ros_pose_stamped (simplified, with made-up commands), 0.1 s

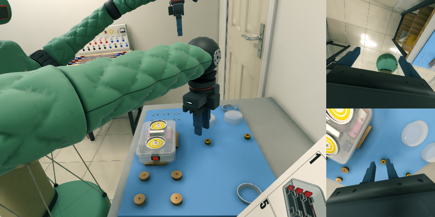R 795 -210 66, -1 0 -100, 64 77 -1, 29. L 763 339 258, 0 0 -100, 0 -100 0, 110. Base. Camera 738 -693 402, -9 87 -48, 99 4 -11
right_pose: {position: {x: 0.7951, y: -0.2105, z: 0.0656}, orientation: {x: -0.341, y: -0.940, z: 0.001, w: 0.006}}
right_gripper: {position: 0.0293}
left_pose: {position: {x: 0.7633, y: 0.3387, z: 0.2577}, orientation: {x: 1.000, y: 0.000, z: -0.001, w: 0.000}}
left_gripper: {position: 0.1100}
base: {forward: 0.0000, left: 0.0000, turn_left: 0.000}

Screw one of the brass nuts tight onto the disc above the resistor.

right_pose: {position: {x: 0.8105, y: -0.2157, z: 0.0576}, orientation: {x: -0.271, y: -0.962, z: 0.000, w: 0.000}}
left_pose: {position: {x: 0.7625, y: 0.3391, z: 0.2583}, orientation: {x: 1.000, y: 0.000, z: -0.001, w: 0.000}}
